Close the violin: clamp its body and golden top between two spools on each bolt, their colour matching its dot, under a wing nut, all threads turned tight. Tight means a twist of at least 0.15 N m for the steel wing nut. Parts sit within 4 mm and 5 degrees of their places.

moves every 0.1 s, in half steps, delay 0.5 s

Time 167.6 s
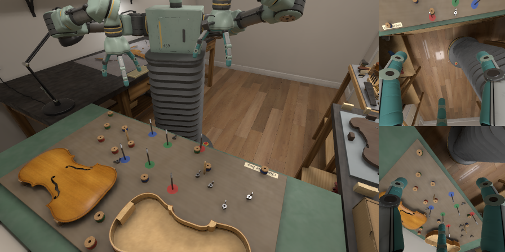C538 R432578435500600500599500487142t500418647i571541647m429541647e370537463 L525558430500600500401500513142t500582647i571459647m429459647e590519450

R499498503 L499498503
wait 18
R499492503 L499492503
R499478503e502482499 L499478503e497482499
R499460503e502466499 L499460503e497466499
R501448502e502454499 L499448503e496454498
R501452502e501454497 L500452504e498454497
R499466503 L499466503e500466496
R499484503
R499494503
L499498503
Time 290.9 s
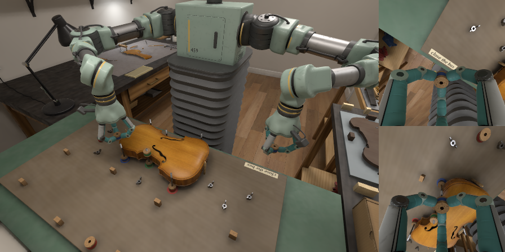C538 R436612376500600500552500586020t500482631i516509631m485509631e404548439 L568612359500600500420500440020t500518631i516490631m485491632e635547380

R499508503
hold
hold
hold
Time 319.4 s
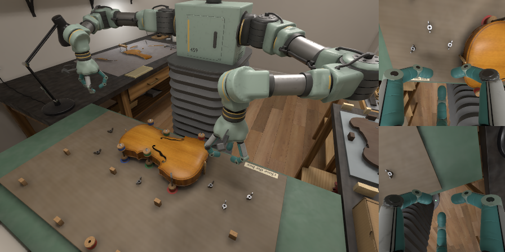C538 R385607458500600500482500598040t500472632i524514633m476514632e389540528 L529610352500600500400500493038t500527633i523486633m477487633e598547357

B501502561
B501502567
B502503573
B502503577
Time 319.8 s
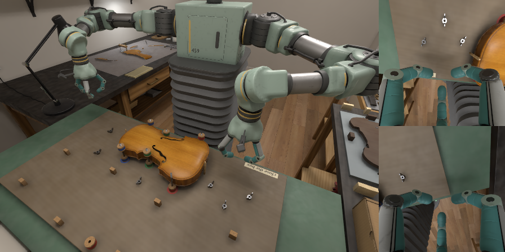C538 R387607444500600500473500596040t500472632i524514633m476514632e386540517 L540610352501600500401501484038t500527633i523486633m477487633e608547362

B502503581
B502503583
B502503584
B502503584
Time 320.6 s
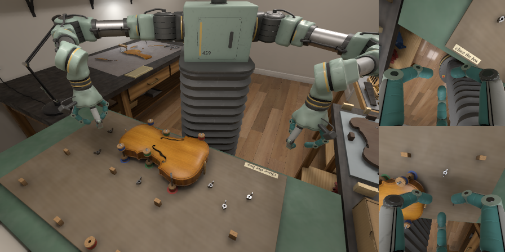C538 R415607387500600500436500577040t500472632i524514633m476514632e384540455 L593610366500600500417500445038t500527633i523486633m477487633e649547402

B502503569
B501503563
B501502556
B501502549
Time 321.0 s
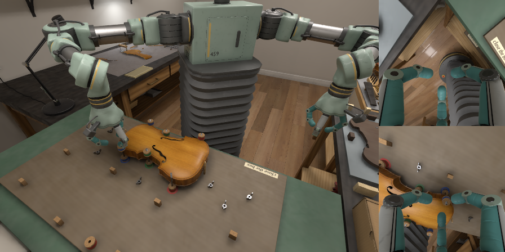C538 R441607362500600500419500559040t500472632i524514633m476514632e395540420 L619610384500600500433500426038t500527633i523486633m477487633e665547432

B501501541
B501501532
B501501522
B500501513
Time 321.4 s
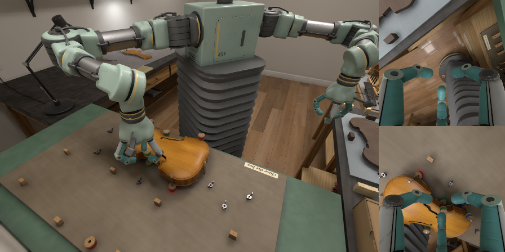C538 R467607346500600500409500542040t500472632i524514633m476514632e410540393 L636610403500600500448500414038t500527633i523486633m477487633e672547460

hold
hold
hold
hold
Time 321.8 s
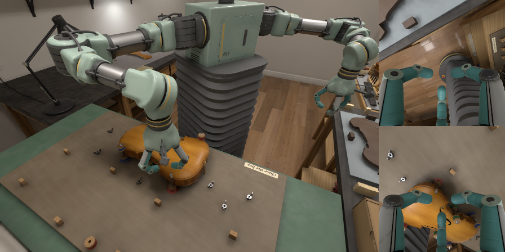C538 R482607340500600500405500531040t500472632i524514633m476514632e422540378 L644610415500600500458500409038t500527633i523486633m477487633e673547478

hold
hold
hold
hold
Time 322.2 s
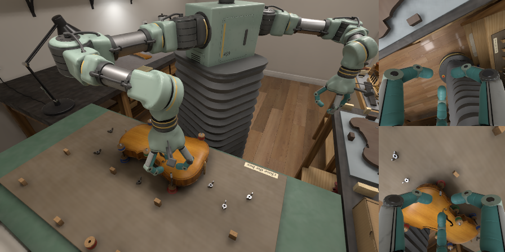C538 R484607339500600500405500530040t500472632i524514633m476514632e425540376 L645610417500600500460500409038t500527633i523486633m477487633e674547481

R492496498
R482496490
R464496475
R445498458500502500500
R421498440
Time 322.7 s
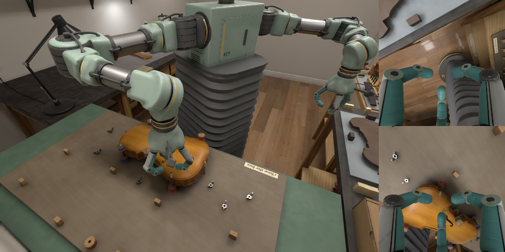C538 R484607339500600500405500530040t500472632i524514633m476514632e425540376 L645610417500600500460500409038t500527633i523486633m477487633e674547481

R401498426
R385504415500504500500
R377514410
R372534406498504501500
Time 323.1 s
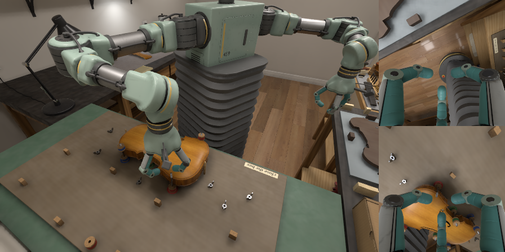C538 R481607337500600500405500530040t500472632i524514633m476514632e424540377 L645610417500600500460500409038t500527633i523486633m477487633e674547481

R372554406498504501500
R379572409498504501500
R388582417498504501500
R407576432
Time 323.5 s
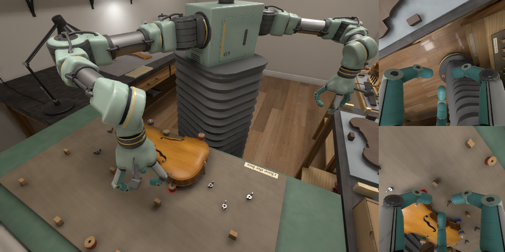C538 R466608325500600501405500531040t500472632i524514633m476514632e422541379 L645610417500600500460500409038t500527633i523486633m477487633e674547481

R427562448
R452542466
R473524481
R486512492
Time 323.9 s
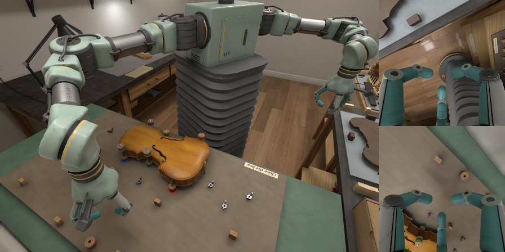C538 R446617310501600501406500533040t500472632i524514633m476514632e424542376 L645610417500600500460500409038t500527633i523486633m477487633e674547481

hold
hold
hold
hold
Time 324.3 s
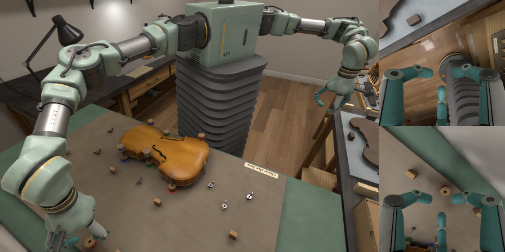C538 R435627302501600501406500534040t500472632i524514633m476514632e431545369 L645610417500600500460500409038t500527633i523486633m477487633e674547481

R501506502e511500491
R500520504e514502489
R501540502e522514487
R501554502
R501556502
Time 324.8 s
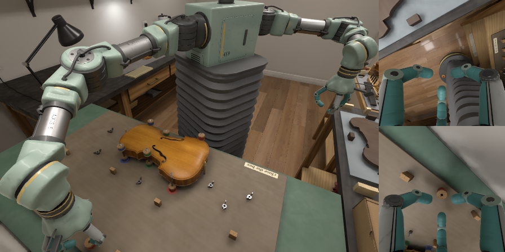C538 R434628301500600500406500534040t500472632i524514633m476514632e433546368 L645610417500600500460500409038t500527633i523486633m477487633e674547481

R499544503t500505500i496498500m503498500
R500526504t500513500i490494500m510494500
Ri490494500
Rt500499500i499499499m501500499
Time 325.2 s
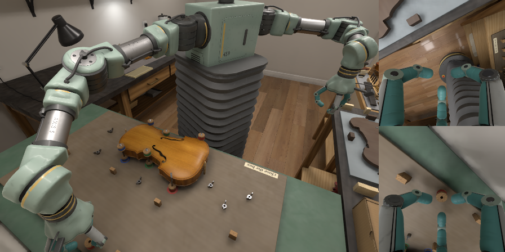C538 R434632301500600500406500534040t500472632i524514633m476514632e434547367 L645610417500600500460500409038t500527633i523486633m477487633e674547481

R502498503t500500498i496498497m503498497
Rt500502497i494497495m506497495
R501494502t500507497i491495495m509495495
R501482502
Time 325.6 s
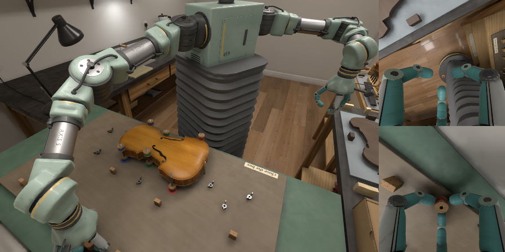C538 R434639300500600500406500534028t500479632i519511633m480511633e437551365 L645610417500600500460500409038t500527633i523486633m477487633e674547481

R502462503m507496497
R508430509
R517398518500498500500
R536376534500494500500
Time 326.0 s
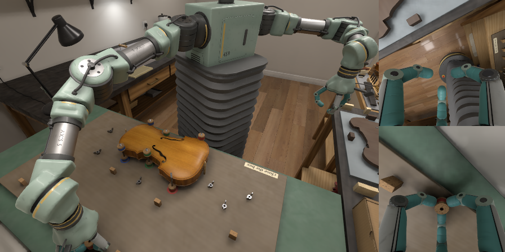C538 R434640301500600500406500534021t500481631i516509631m484509630e437551365 L645610417500600500460500409038t500527633i523486633m477487633e674547481

R558372552500490500500
R582390572500486500500
R600418587500482500500
R613450598500478500500
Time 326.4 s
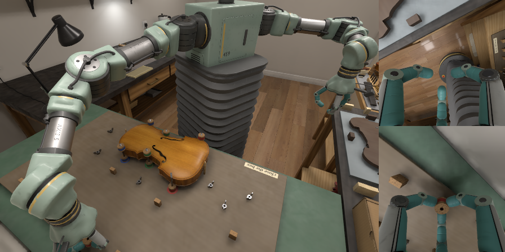C538 R434634301500600500406500534020t500481631i515509631m484509631e436549366 L645610417500600500460501409038t500527633i523486633m477487633e674547481

R624474604500474500500
R628488608500472500500
R630494609500470500500
R623496606502474499500
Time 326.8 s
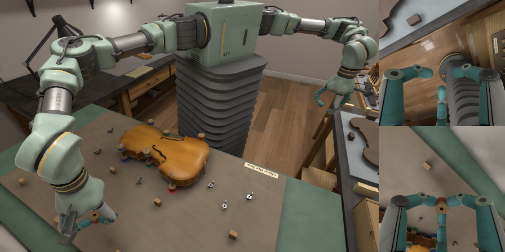C538 R444616309500600500404500529020t500481631i515509631m484509631e426542374 L645610417500600500460500409038t500527633i523486633m477487633e674547481

R613496598502478499500
R593498582502482499500
R573498564502486499500
R549498543
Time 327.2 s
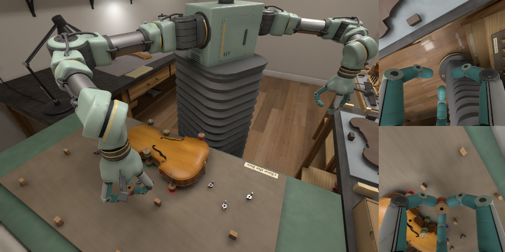C538 R463612324500600499401500516020t500481631i515509631m484509631e421541380 L645610417500600500460500409038t500527633i523486633m477487633e674547481

R530496527
R515498514
hold
R503498505
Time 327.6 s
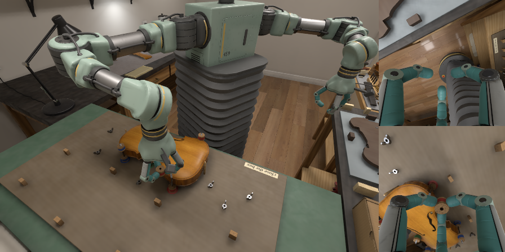C538 R480612338499600500400499504020t500481631i515509631m484509631e422541378 L645610417500600500460500409038t500527633i523486633m477487633e674547481

hold
hold
hold
hold
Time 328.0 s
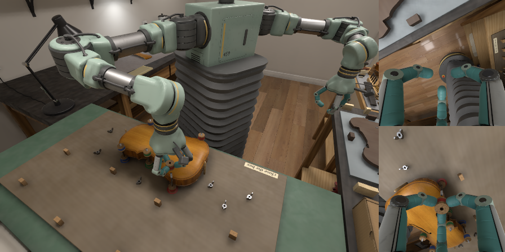C538 R485612342500600500400500501020t500481631i515509631m484509631e424541376 L645610417500600500460500409038t500527633i523486633m477487633e674547481

R498502501t500507496i490495494m510495493
R498508501
R498520501i489495494m511494493
R499530503t500507496
R499534503
R499532503i489495493
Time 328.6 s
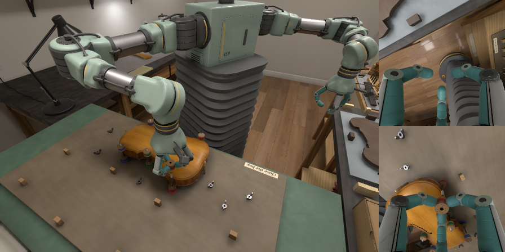C538 R485612342500600500400500501020t500481631i515509631m484509631e424541376 L645610417500600500460500409038t500527633i523486633m477487633e674547481

R499522503
R499514503
hold
hold
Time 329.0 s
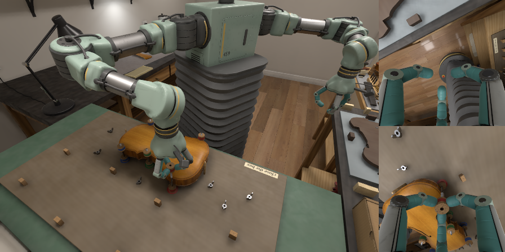C538 R485615342500600500400500501020t500482631i515509631m484509631e425542376 L645610417500600500460500409038t500527633i523486633m477487633e674547481

hold
hold
R501502502t500506497i490495494m510495494
R501508502i491496494m509495494
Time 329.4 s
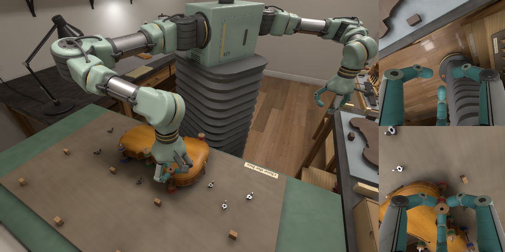C538 R485619342500600500400500501020t500482631i515509631m484509631e425542375 L645610417500600500460500409038t500527633i523486633m477487633e674547481

R501520502t500505497
R501528502i492496495m509496495
R499528503e509500488
R499522503500498500500t500504498i494497496m506497496
R499512503500494500500t500501500i498499499m502499499
R499504503500492500500t500499500i501500500m499500500
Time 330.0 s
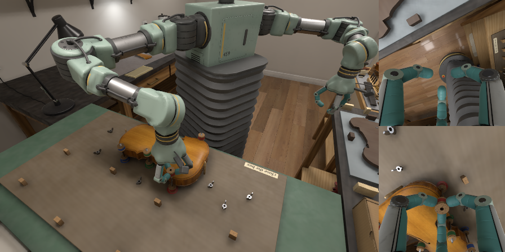C538 R485620342500600500400500501020t500482631i515509631m484509631e425543375 L645610417500600500460500409038t500527633i523486633m477487633e674547481

R499500503498496501500t500498500i502501500m498501500
R501494502497504499500t500497500i503502500m497501500
R501480502t500496500i503502500m496502500
R502462503t500494500i506504500m495503500
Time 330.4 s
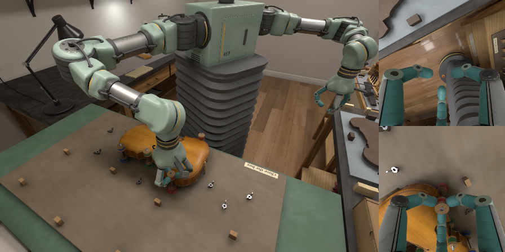C538 R485625342500600500400500501020t500482631i515509631m484509631e426543374 L645610417500600500460500409038t500527633i523486633m477487633e674547481

R508430502500504500500i505503501m496503501
R519406500t500497501m497502501
R543404498500506500500t500498501
R569420494500510500500
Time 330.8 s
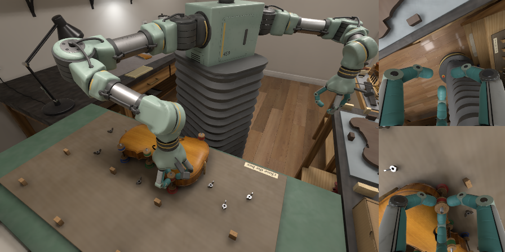C538 R485625342500600500400500498024t500479632i517510632m482510631e426543374 L645610417500600500460500409038t500527633i523486633m477487633e674547481

R599450490500514500500e574482433 Le500498496
R622472486501518502500
R639488483501522502500
R648494483500524500500
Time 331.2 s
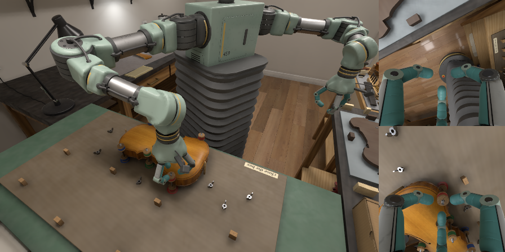C538 R486617342500600499400500501036t500474632i522513632m478513632e425542375 L645610417500600500460500409038t500527633i523486633m477487633e674547481

R644498485500524500500
R635498488499522498500
R611496491499518498500
R585498494499512498500
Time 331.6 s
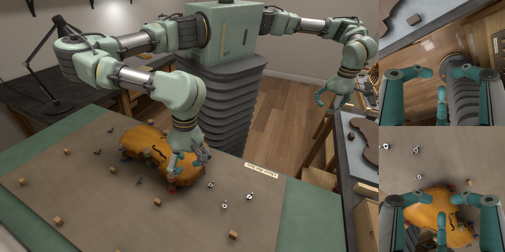C538 R499608340500600500400500507038t500473633i523513633m477513632e434539367 L645610417500600500460500409038t500527633i523486633m477487633e674546481

R555496495499508498500
R534498499
hold
R507498500
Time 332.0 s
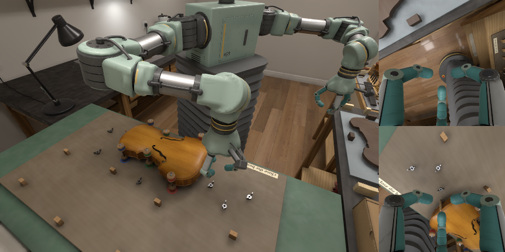C538 R521607337499600500402499520038t500473633i523513633m477513632e454538354 L645610417500600500460500409038t500527633i523486633m477487633e674546481

hold
hold
hold
hold
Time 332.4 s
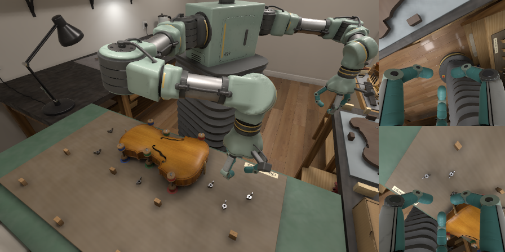C538 R533607336500600500403500526038t500473633i523513633m477513632e464539350 L646610417500600500460500409038t500527633i523486633m477487633e674546481

hold
hold
R497498502
hold
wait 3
